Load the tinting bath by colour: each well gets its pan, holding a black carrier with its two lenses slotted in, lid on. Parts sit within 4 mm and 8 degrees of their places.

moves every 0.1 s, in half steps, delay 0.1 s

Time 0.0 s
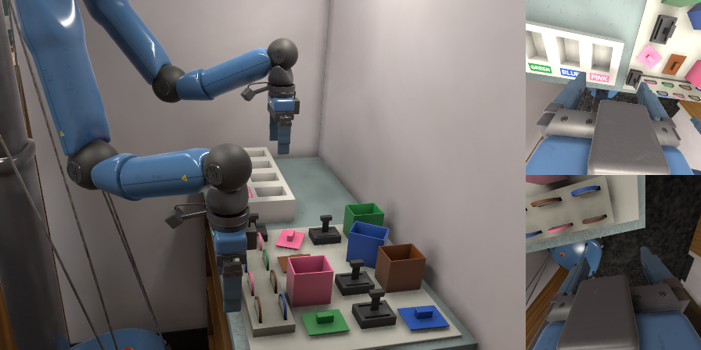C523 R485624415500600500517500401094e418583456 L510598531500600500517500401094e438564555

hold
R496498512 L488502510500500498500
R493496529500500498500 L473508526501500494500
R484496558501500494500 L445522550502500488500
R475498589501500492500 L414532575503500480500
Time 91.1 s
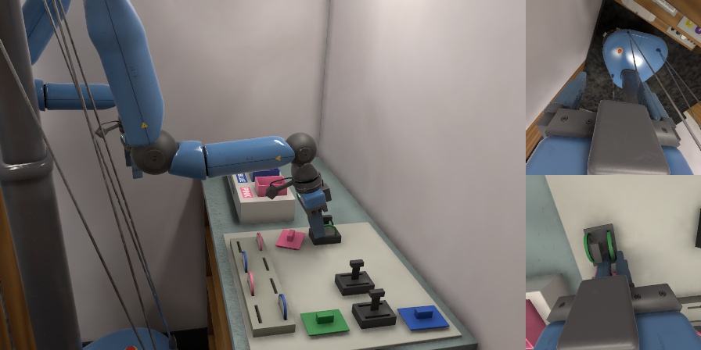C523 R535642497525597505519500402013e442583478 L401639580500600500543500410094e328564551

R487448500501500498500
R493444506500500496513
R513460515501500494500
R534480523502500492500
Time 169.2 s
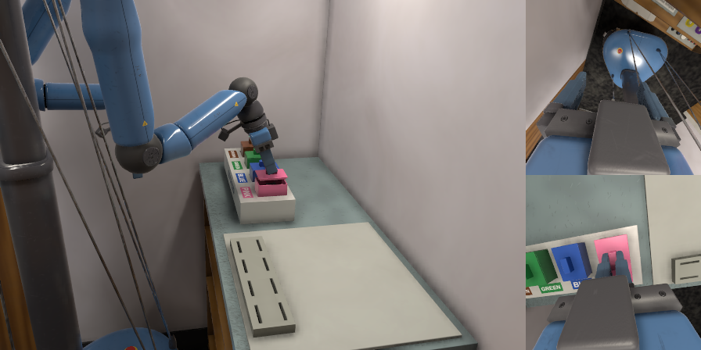C523 R507620540534594506518500402013e433584481 L401639580500600500543500410094e328564551

R500514500
R500516500
R500514500
R500510500500500500513
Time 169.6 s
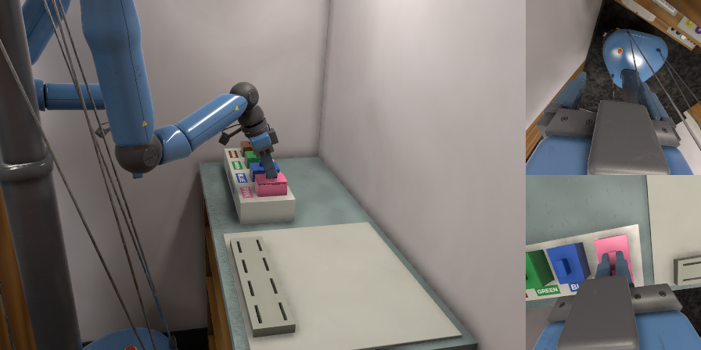C523 R507623540533594506518500402013e433584480 L401639580500600500543500410094e328564551

hold
hold
hold
hold
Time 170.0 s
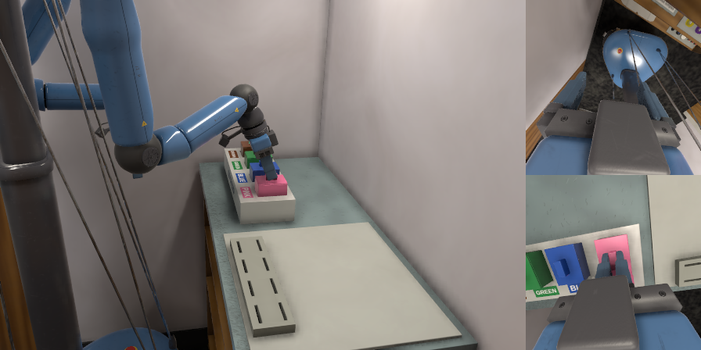C523 R507624540533594506518500402017e433584480 L401639580500600500543500410094e328564551

hold
R500498500
R500482500
R500468500
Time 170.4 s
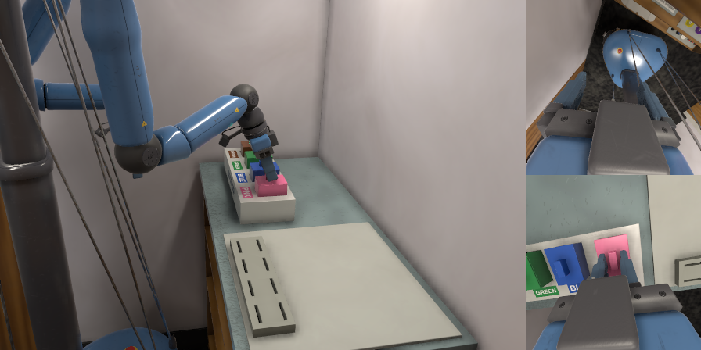C523 R507624540533594506518500402026e433584480 L401639580500600500543500410094e328564551

R500474500
R500486496
R496490480
R492486456
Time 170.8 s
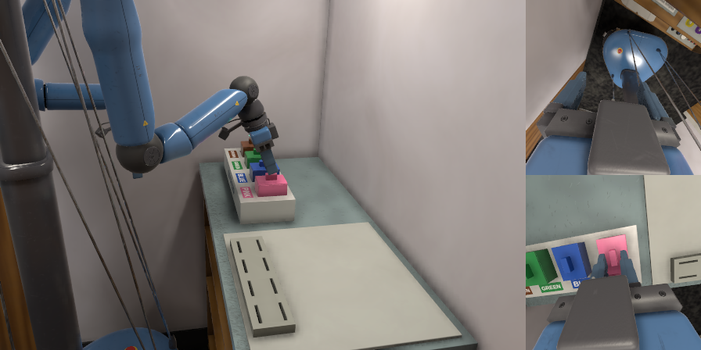C523 R507619539533594506518500402026e434584481 L401639580500600500543500410094e328564551

R487478421
R481474391
R480474393
R483480414
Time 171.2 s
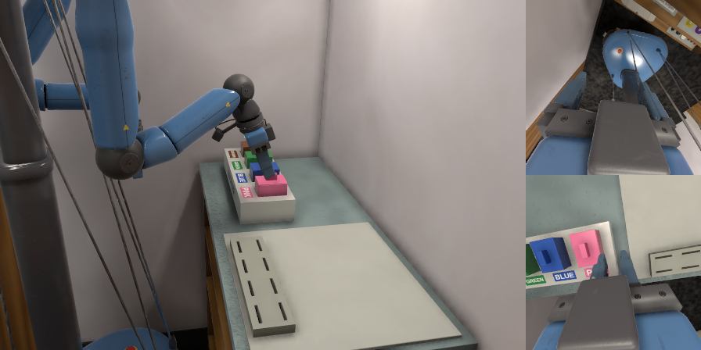C523 R503614521533594506518500402026e425585473 L401639580500600500543500410094e328564551

R491494449
R498504481
R502506496
hold
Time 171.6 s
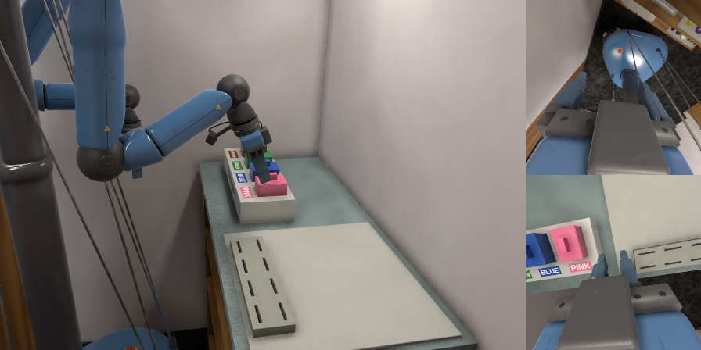C523 R502613511533594506518500402026e418584469 L401639580500600500543500410094e328564551

hold
hold
hold
hold
